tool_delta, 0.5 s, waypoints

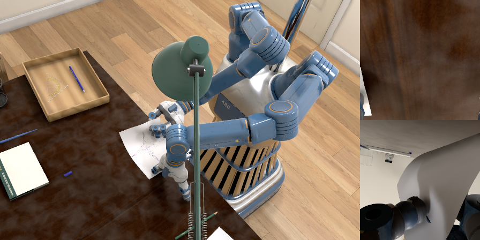R 51 1093 864, -76 26 -59, 63 13 -76, 0, tips 0 -5 111, 15 18 117, -16 8 117. L 125 1151 686, 4 100 -5, 67 -6 -74, 115, tips 0 72 116, 16 -71 118, -15 -71 117. Camera 1175, 10 77 63, 99 -13 0

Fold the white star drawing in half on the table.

R494519499502501469501t500500499i500500500m500497498 L503499501499500497500t500500500i500500500m500502501
